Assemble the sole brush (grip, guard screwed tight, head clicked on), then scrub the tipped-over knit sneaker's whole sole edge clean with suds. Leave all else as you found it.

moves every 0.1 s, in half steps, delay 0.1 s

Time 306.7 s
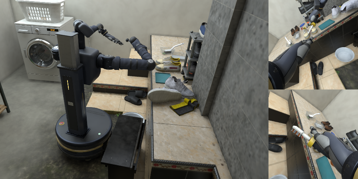C532 R527683708516598513564480574000t565596578i521541588m505538583r489538576l472542568e541668616 L453677734513598486401514504028t555396575i526359601m504346602r482355598l460377585e350657725

Li500497496 B511500514
B511500514
B510500514
B510500514
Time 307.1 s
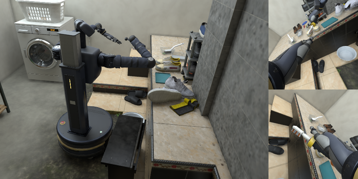C532 R524683718515598513561480577000t565596578i521541588m505538583r489538576l472542568e542668627 L449677741514598486401514500028t555396575i526360601m504346602r482355598l460377585e346657727

B509500513
B509500512
Li500501500 B509500511
Li501497496 B508500511
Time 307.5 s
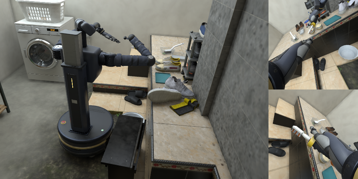C532 R521683727515598514558480579000t565596578i521541588m505538583r489538576l472542568e542668636 L445677747514598487401514496028t555396575i526359601m504346602r482355598l460377585e342657729

B507500510
B507500509
B506500508
B505500508
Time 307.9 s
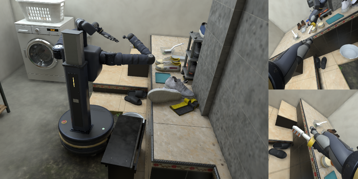C532 R518683734514598515556480581000t565596578i521541588m505538583r489538576l472542568e542668644 L441677751515598487401514493028t555396575i527359601m504346602r482355598l460377585e340657730

Li500501500 B505500506
Li500497496 B504500505
B503500504
B503500504
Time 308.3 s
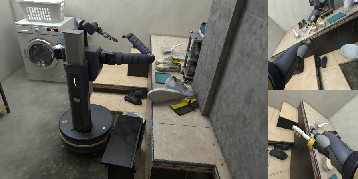C532 R516683738514598515554480582000t565596578i521541588m505538583r489538576l472542568e542668649 L439677754515598487401514491028t555396575i526361602m504346602r482355598l460377585e338657731

hold
Li500501500
Li500497496 B500500500
B501500501
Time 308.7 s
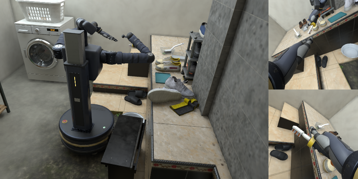C532 R515683740514598515553480582000t565596578i521541588m505538583r489538576l472542568e542668651 L438677755515598488401514490028t555396575i526360601m504346602r482355598l460377585e337657732

B502500502
B502500503
Li500501500 B503500504
B504500505
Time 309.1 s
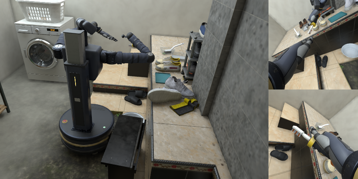C532 R515683741514598515553480583000t565596578i521541588m505538583r489538576l472542568e542668652 L438677756515598488401514490029t555396575i526359600m504346602r482355598l460377585e337657732

Li501497496 B504500507
B505500508
B506500508
B507500509
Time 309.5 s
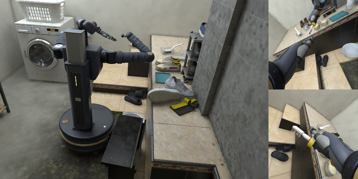C532 R513683745513598515551480583000t565596578i521541588m505538583r489538576l472542568e541668657 L435677759515598488402514488028t555396575i526360602m504346602r482355598l460377585e335657732

B507500510
Li500497496 B508500511
B508500511
B509500512
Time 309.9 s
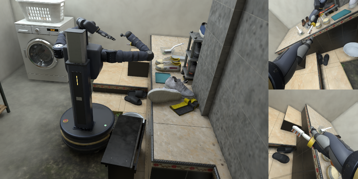C532 R510683751513598516549480585000t565596578i521541588m505538583r489538576l472542568e541668664 L432677763516598488402514485028t555396575i527360601m504346602r482355598l460377585e332657733

B509500512
B510500513
B510500514
B510500514
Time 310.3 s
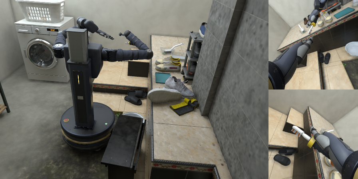C532 R506683759512598516546480587000t565596578i521541588m505538583r489538576l472542568e540668673 L427677767516598489403514481028t555396575i526360601m504346602r482355598l460377585e329657735

B510500514
B511500515
B511500515
B511500515
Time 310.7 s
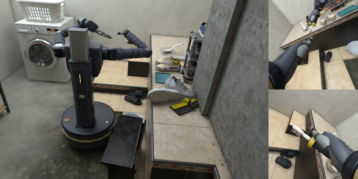C532 R500683768512598517542480589000t565596578i521541588m505538583r489538576l472542568e538668683 L422677773516598490404514477028t555396575i526359601m504346602r482355598l460377585e325657736

B511500515
B511500515
B510500514
B510500514
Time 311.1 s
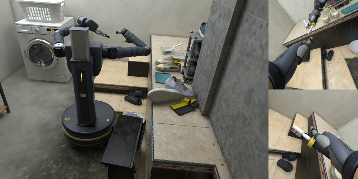C532 R494683777511598517538480590000t565596578i521541588m505538583r489538576l472542568e536668694 L415677778517598490405514473028t555396575i526359601m504346602r482355598l460377585e320657737

Li500501500 B510500514
Li500497496 B510500514
B510500513
B510500513
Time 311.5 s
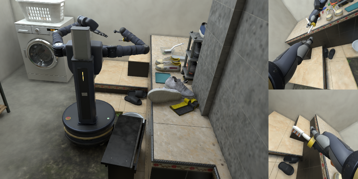C532 R488683785510598518534480592000t565596578i521541588m505538583r489538576l472542568e533668704 L409677783517598491406514469027t555396575i526361603m504346602r482355598l460377585e316657738

B509500512
B508500511
B508500510
Li500501500 B507500510
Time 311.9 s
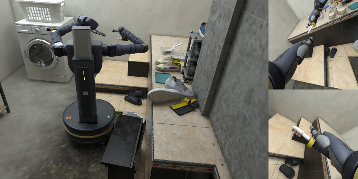C532 R483683792509598518531480593000t565596578i521541588m505538583r489538576l472542568e531668713 L404677787518598492407514465028t555396575i526359601m504346602r482355598l460377585e312657738

Li501497496 B507500509
B506500508
B505500507
B505500507
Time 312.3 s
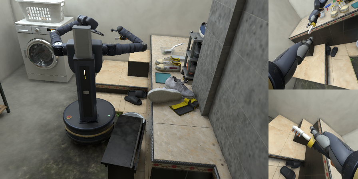C532 R478683797509598518528480594000t565596578i521541588m505538583r489538576l472542568e529668719 L400677790518598492408514463028t555396575i526360601m504346602r482355598l460377585e310657739

B504500505
Li500501500 B503500504
Li500497496 B502500503
B502500502
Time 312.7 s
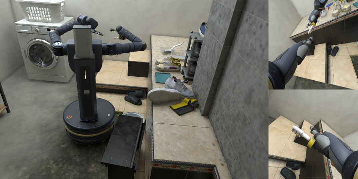C532 R476683800509598518526480594000t565596578i521541588m505538583r489538576l472542568e527668723 L397677792518598493409514461028t555396575i527360601m504346602r482355598l460377585e308657739

hold
B501500502
Li500501500 B503500505
Li500497496 B505500507
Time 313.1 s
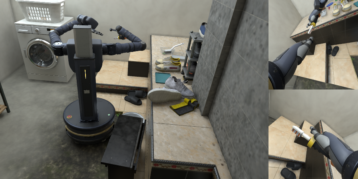C532 R475683801509598518526480595000t565596578i521541588m505538583r489538576l472542568e527668724 L397677792518598493409514461028t555396575i526359600m504346602r482355598l460377585e307657739

B505500506
hold
R502498499
Li500501500
